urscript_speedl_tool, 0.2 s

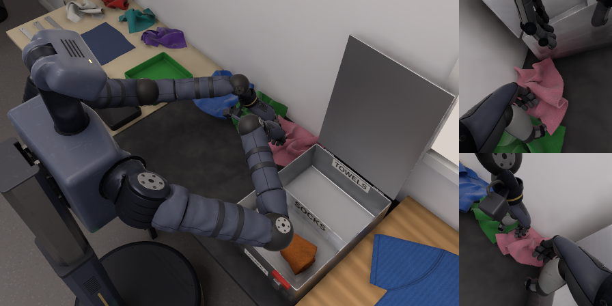R 104 1109 888, 0 100 0, 65 0 76, 44, tips 15 17 124, 21 76 125, 4 77 126, -12 78 122, -27 80 109. L 102 1203 1027, -7 100 1, -97 -7 21, 42, tips 15 -18 124, 21 -75 125, 4 -76 125, -12 -76 122, -27 -79 110. Base. Camera 2062, -1 79 61, 100 1 0

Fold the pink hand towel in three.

speedl(in_tool([0.000, 0.000, 0.000, 0.00, 0.00, 0.00]), a=5) # right
rq_move(136) # right
set_thumb([0.000, 0.000, 0.000]) # right
set_index([0.000, 0.000, 0.000]) # right
set_middle([0.000, 0.000, 0.000]) # right
set_ring([0.000, 0.000, 0.000]) # right
set_little([0.000, 0.000, 0.000]) # right
speedl(in_tool([0.000, -0.003, 0.062, 0.00, 0.00, 0.00]), a=5) # left
rq_move(143) # left
set_thumb([0.000, 0.000, 0.000]) # left
set_index([0.000, 0.000, 0.000]) # left
set_middle([0.000, 0.000, 0.000]) # left
set_ring([0.000, 0.000, 0.000]) # left
set_little([0.000, 0.000, 0.000]) # left
set_base([0.000, 0.000, 0.00])
